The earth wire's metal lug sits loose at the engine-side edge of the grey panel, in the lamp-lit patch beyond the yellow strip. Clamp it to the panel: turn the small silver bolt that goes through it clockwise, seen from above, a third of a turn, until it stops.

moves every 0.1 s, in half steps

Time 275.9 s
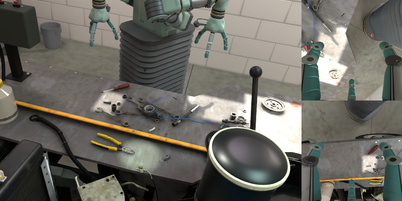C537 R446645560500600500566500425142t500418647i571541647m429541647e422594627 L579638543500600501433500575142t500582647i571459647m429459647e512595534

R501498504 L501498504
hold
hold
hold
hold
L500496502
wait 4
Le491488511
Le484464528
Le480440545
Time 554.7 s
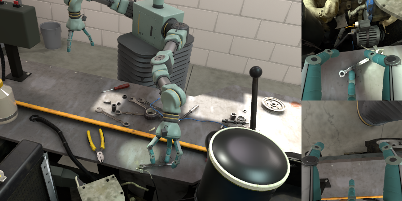C537 R409672591500600500566500425142t500418647i571541647m429541647e397618661 L529697415493580440402482488070t500543645i537478646m463478646e524655521

hold
hold
hold
L501494506
hold
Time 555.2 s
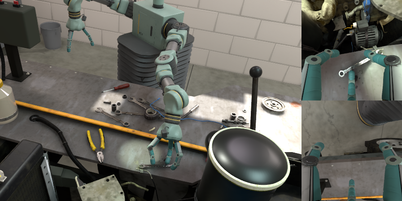C537 R409672591500600500566500425142t500418647i571541647m429541647e397618661 L528697414490580440402482492070t500543645i537478646m463478646e529654520

hold
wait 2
L499494508
hold
hold
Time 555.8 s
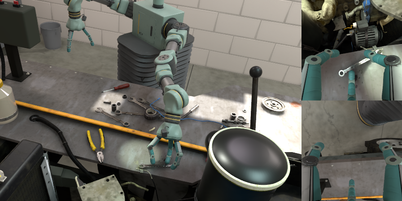C537 R409672591500600500566500425142t500418647i571541647m429541647e397618661 L528697414490580440402481492070t500543645i537478646m463478646e528654520

hold
hold
L504494514
L509494523
L524494529
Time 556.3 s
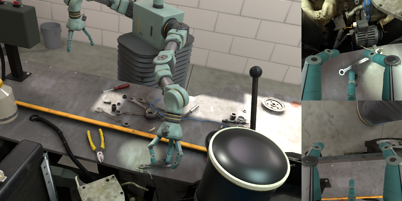C537 R409672591500600500566500425142t500418647i571541647m429541647e397618661 L529697415490580440402481492070t500543645i537478646m463478646e525655521

L538496527
L553496517498500500500
L559498502
L551498489496500501500
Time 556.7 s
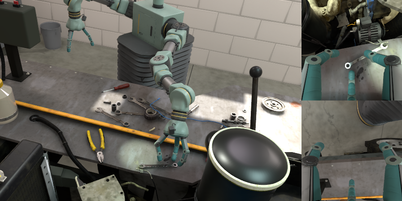C537 R409672591500600500566500425142t500418647i571541647m429541647e397618661 L536697418490579440402481492070t500543645i537478646m463478646e523656521

L538498481
L516498482
L504496487
L495496495
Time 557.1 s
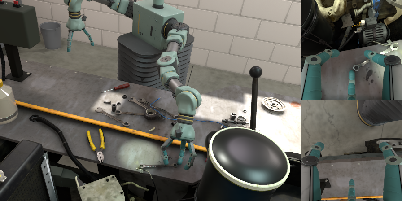C537 R409672591500600500566500425142t500418647i571541647m429541647e397618661 L540697414490578439402481492070t500543645i537478646m463478646e531655519

L492496499
hold
hold
hold
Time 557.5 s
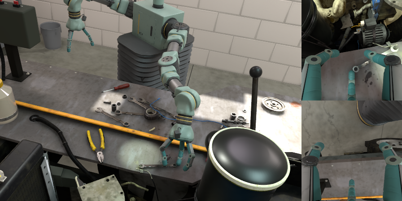C537 R409672591500600500566500425142t500418647i571541647m429541647e397619661 L539697414490578439402481492070t500543645i537478646m463478646e532655519

hold
L502492512
L501490522502500500500
L484490532
L465492537
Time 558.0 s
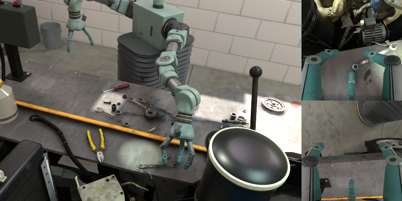C537 R409672591500600500566500425142t500418647i571541647m429541647e397618661 L539697416490579439402481492070t500543645i537478646m463478646e528656520

L435494527498500500500
L415494511496500501500
L400496495494500501500
L397496485492500501500
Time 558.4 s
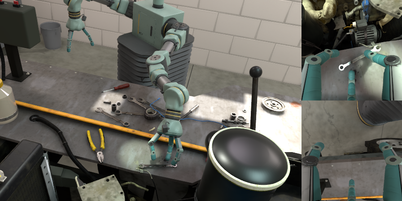C537 R409672591500600500566500425142t500418647i571541647m429541647e397618661 L527696418490578438402481492070t500543645i537478646m463478646e518657523

L407498482490500501500
L427498483490500503500
L454498486
L477496491
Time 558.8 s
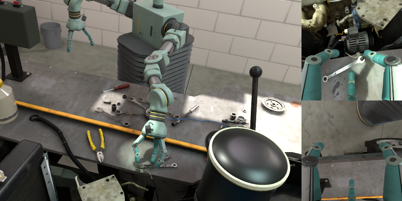C537 R409672591500600500566500425142t500418647i571541647m429541647e397618661 L513697414489575435402479493070t500543645i537478646m463478646e517657523

L493494493
hold
L500496498
hold
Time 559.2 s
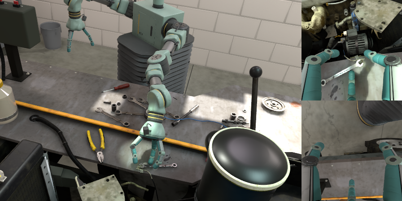C537 R409672591500600500566500425142t500418647i571541647m429541647e397618661 L512697413489574434402479493070t500543645i537478646m463478646e521656522

L502496502
L502496502
hold
hold
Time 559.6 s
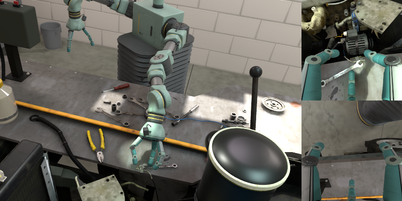C537 R409672591500600500566500425142t500418647i571541647m429541647e397618661 L512697412488574434402479493070t500543645i537478646m463478646e523655521

hold
hold
L504492514
L509490521
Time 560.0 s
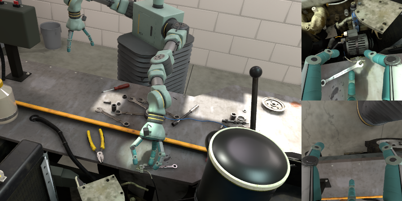C537 R409672591500600500566500425142t500418647i571541647m429541647e397618661 L512697412488574434402479493070t500543645i537478646m463478646e523655521

L518488528496496503500
L526488531493490505500
L540490531487482508500e430524534
L550490530481476511500
